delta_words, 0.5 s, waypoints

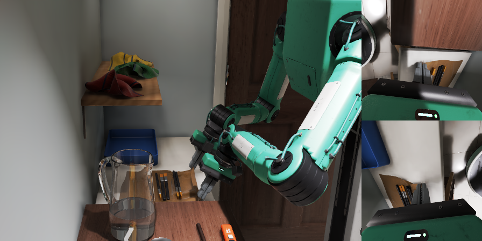R 59 585 1345, -48 88 -5, 87 48 9, 2. L 81 585 1119, -48 88 -4, -87 -48 -10, 2. Base. Camera 618, 1 30 96, 100 -2 0

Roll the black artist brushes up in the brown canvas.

R right 7 down 6 away 1 tipleft 1 open 1 L right 8 down 6 away 1 tipleft 2 open 2 B500500500
